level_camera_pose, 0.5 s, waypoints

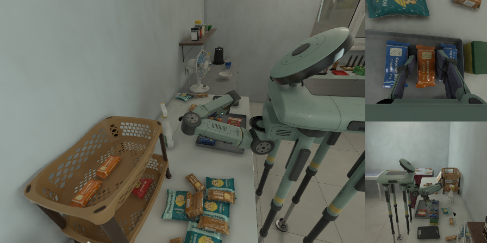R 184 692 1036, -39 84 37, 34 -24 91, 49. Base. Camera 1627, -4 56 83, 100 7 0
R546673509461584537534476591049 B500500500

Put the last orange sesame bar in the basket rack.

R546673509460584537533476591031
